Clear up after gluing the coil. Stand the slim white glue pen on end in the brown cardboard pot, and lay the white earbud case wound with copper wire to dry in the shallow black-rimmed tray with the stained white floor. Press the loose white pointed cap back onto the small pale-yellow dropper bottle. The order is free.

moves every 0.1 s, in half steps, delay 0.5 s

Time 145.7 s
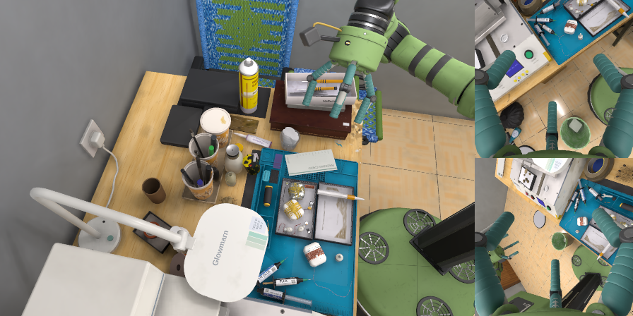C563 R537629336467564431430533563102e582650404 L590668248435563542545487588102e676669190

hold
R500506500 L500506500
R500518500e500518500 L500518500e500518500
R500538500e500538500 L500538500e502536501
R500556500e502556501 L500556500e504552501
R500560500e502558501 L500560500e504556501
R500560500e502558501 L500560500e502556501
R500556500e500556500 L500556500e500556500
R500552500e498552499 L500552500e498554499
R500540500e496542499 L500540500e494546498
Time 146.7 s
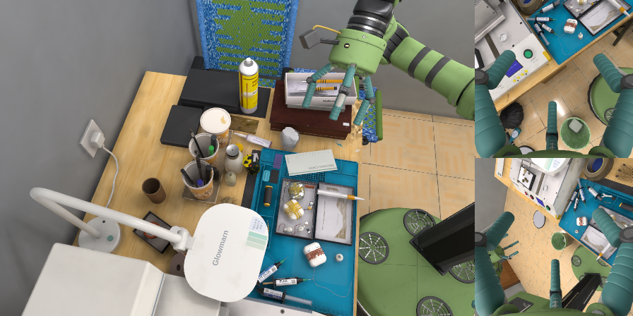C563 R537633336467564431430533563102e582655404 L591672248435563542545487589102e677674190

hold
hold
L500500500
hold
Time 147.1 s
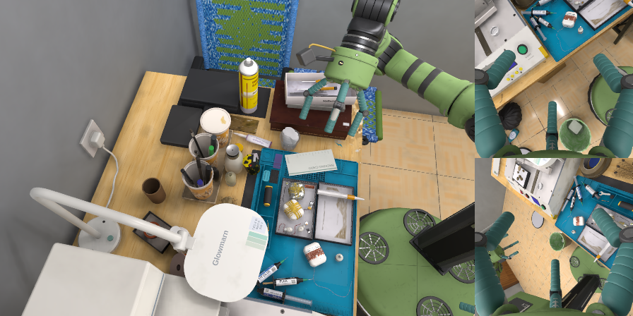C563 R537641336467564431430533563102e582663404 L591680248435563542545487588102e677681190

hold
hold
hold
R500502500
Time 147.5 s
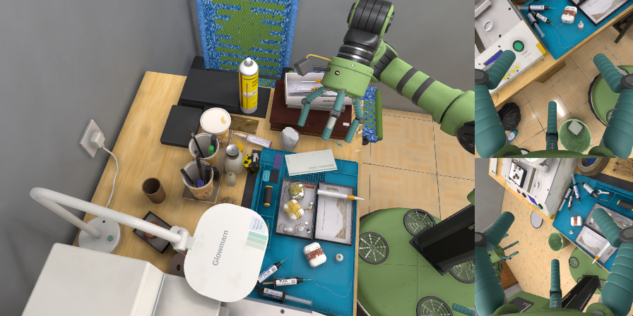C563 R537646336468564431430533563102e582668404 L590685248435563542545487589102e676686190

R499506497502498501500
R498510495503494499500
R497516492504490500500
R497520490506488500500
R498526489508484501500e490502492
R497530486511482500500e488504491
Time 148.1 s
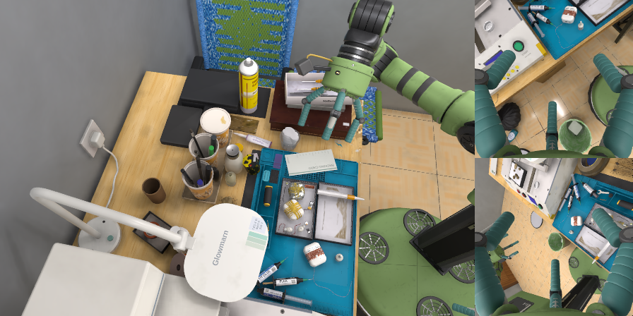C563 R537646336467564431430533563102e582668404 L590685248435563542545487589102e676687190

R498536484511478500500e487506489
R496540483511476498500e490502492
R498546482513472499500e490500492
R499550480513468499500e488498491
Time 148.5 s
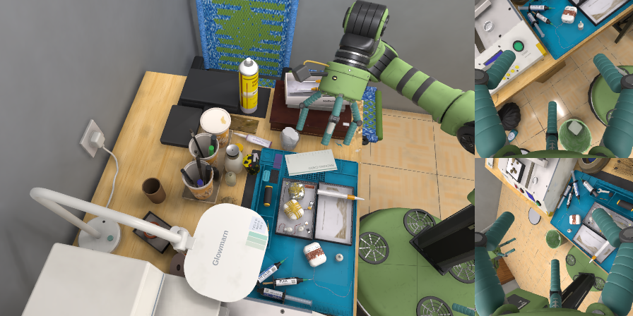C563 R537649334471566431427531560102e582668404 L590685248435563542545487589102e676687190

R502554479513466501500e487500489
R502556479513464501500e487502489
R504560480513462499500e487502489
R505564483513460499500e484502485
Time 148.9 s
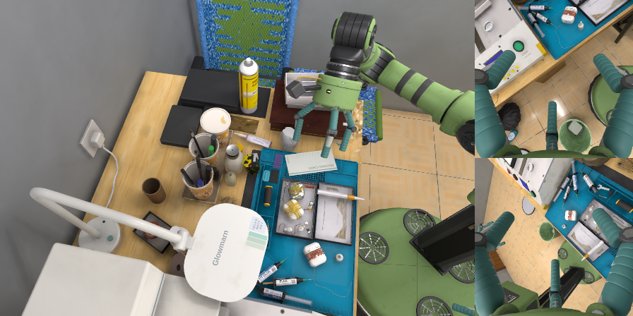C563 R536656332482571432419528551102e579668402 L590685248435563542545487589102e676687190

R507566483513458499500e484502485
R508566486511456498500e484500485
R511568487510454497500e484498485
R512568492508454497500e487496489
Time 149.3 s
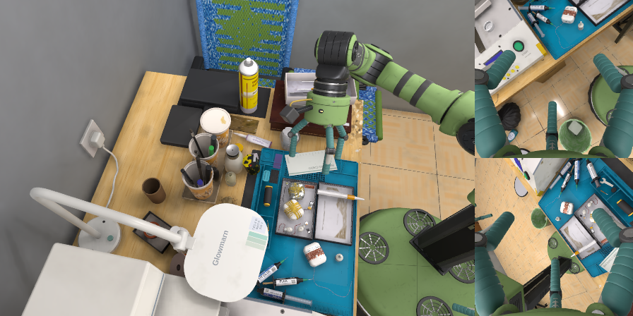C563 R536664329493576435411525538102e578668401 L590685248435563542545487589102e676687190

R515570495508454497500e489498489
R515570500506454496500e489496489
R516568502506456496500e489496489
R517568507504456495500e489496489
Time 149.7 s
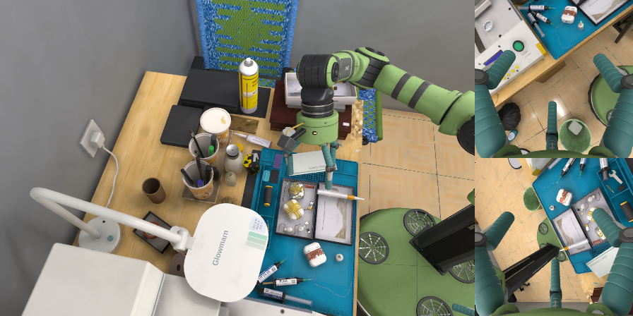C563 R537675326509580441404523517102e575668399 L590685248435563542545487589102e676687190

R518566509502458494500e489496489
R518564514500458494500e492494493
R519560518500460494500e492492493
R520558521499462491500e492492493
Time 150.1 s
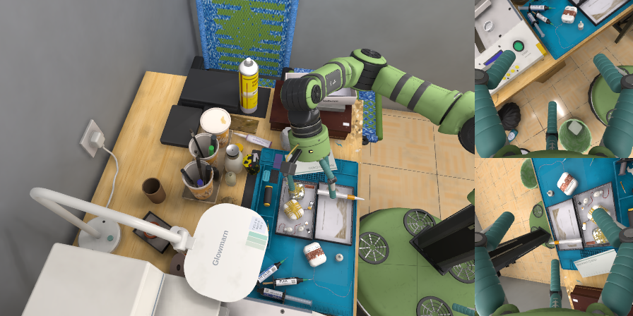C563 R540686325526582449404525492102e573668397 L590685248435563542545487589102e676687190

R518554524499464491500e492492493
R518552526499466491500e492494493
R519548529497468492500e495494496
R519544529497472492500e495496496
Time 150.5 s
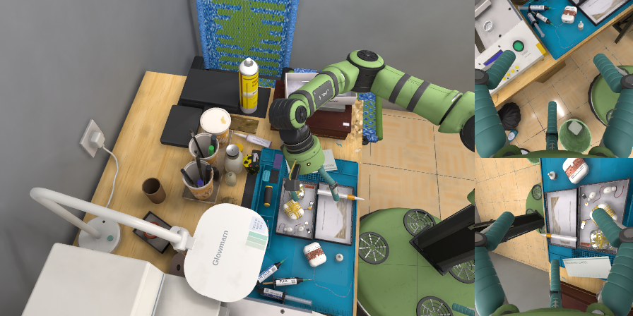C563 R543697326540581458409529469102e571667395 L590685248435563542545487589102e676687190

R518540531495474492500e498494499
R516536530495476492500e495496496
R514534529495478492500e498492499
R513530527496482494500
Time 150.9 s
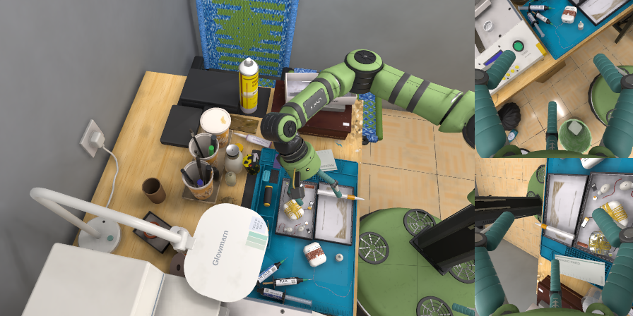C563 R546706331553579468420533449102e570666394 L590685248435563542545487589102e676687190

R512526524496484494500
R511522521496486494500
R509518521498488495500e498496499
R508514518498490495500
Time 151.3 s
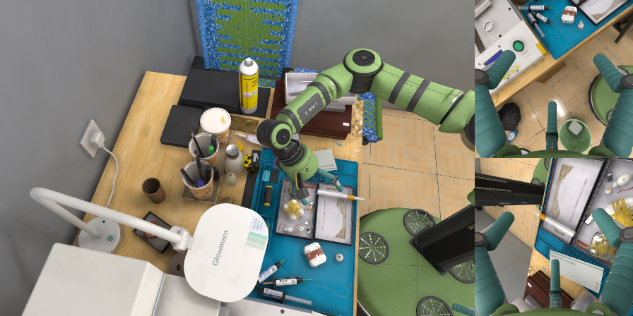C563 R549713336561575473430535437102e569665393 L590685248435563542545487589102e676687190

R508510514497492497500
R505508510
R503506508
R500504504500498500500
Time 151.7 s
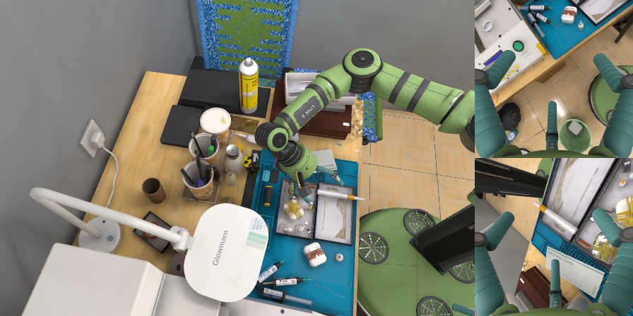C563 R550716339565572477436535432102e569665393 L591685248435563542545487589102e676687190

hold
hold
hold
R500500500500500500460
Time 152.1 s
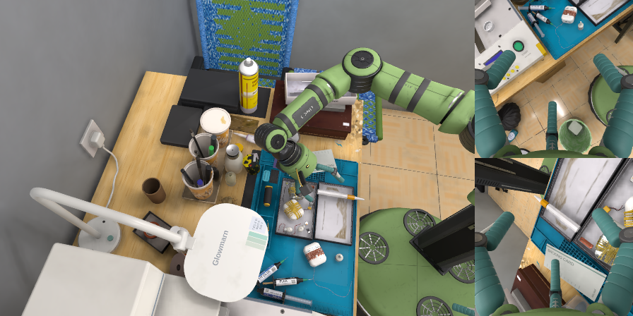C563 R552718341567571478440535428102e569664393 L590685248435563542545487589102e676687190

R500500500500500500460
R500500500500500500460
R500500500500500500460
R500500500500500500472
hold
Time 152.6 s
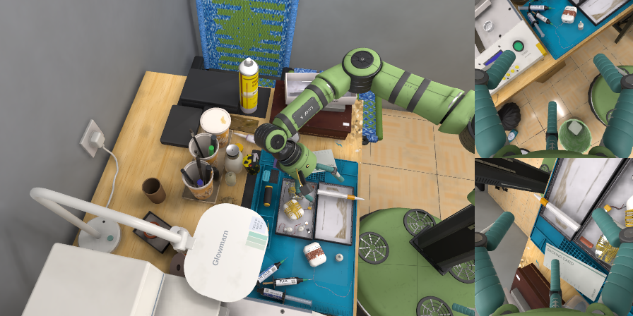C563 R552718342567571479440535428102e569664393 L590685248435563542545487589102e676687190

hold
hold
R503510499
R510532497
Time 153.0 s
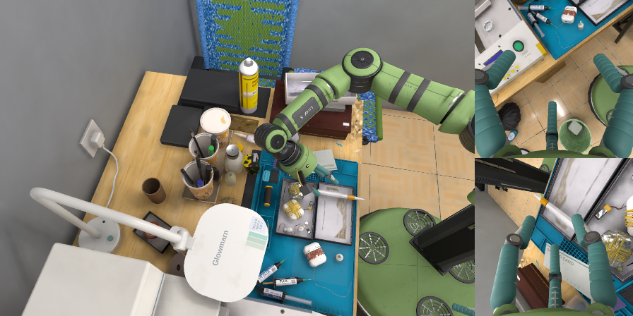C563 R552718342567571479440535428048e569664393 L590685248435563542545487589102e676687190

R515552495
R517562496
R515558495
R511550498
R507538498
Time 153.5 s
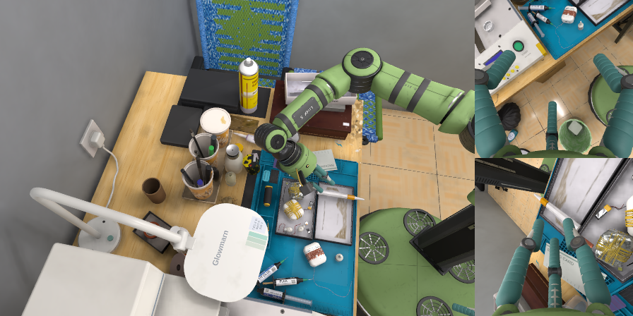C563 R552719342567571479440535428030e569665393 L590685248435563542545487589102e676687190

hold
hold
hold
hold
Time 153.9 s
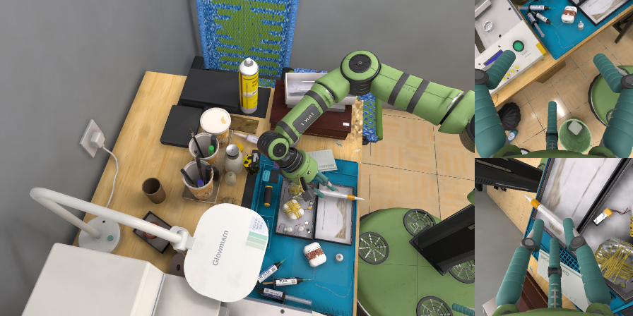C563 R554727341568571479441536428030e569666393 L590685248435563542545487589102e676687190

R501500498500500500470
R500498500
hold
R500498500
